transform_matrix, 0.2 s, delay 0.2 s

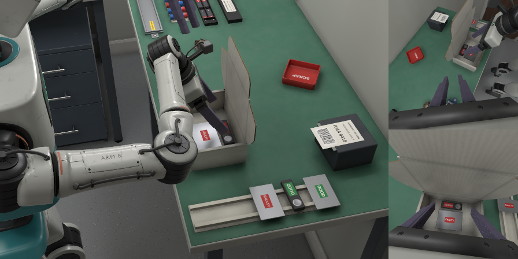R 551 54 93, 50 -5 -86, -10 -99 0, 112. L 552 282 216, 22 -39 -89, -87 -50 0, 30. Base. Camera 179 -897 1061, 22 67 -71, 95 -31 0
right matrix: 0.858 -0.103 0.503 0.551 -0.091 -0.995 -0.048 0.054 0.505 -0.004 -0.863 0.093; gripper: 0.112
left matrix: 0.444 -0.868 0.223 0.552 -0.774 -0.497 -0.393 0.282 0.452 0.002 -0.892 0.216; gripper: 0.030
base: 0.000 0.000 0.000

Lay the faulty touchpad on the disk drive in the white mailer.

right matrix: 0.849 -0.102 0.518 0.532 -0.088 -0.995 -0.051 -0.015 0.521 -0.003 -0.854 0.116; gripper: 0.128
left matrix: 0.445 -0.868 0.223 0.552 -0.774 -0.497 -0.392 0.282 0.451 0.002 -0.893 0.216
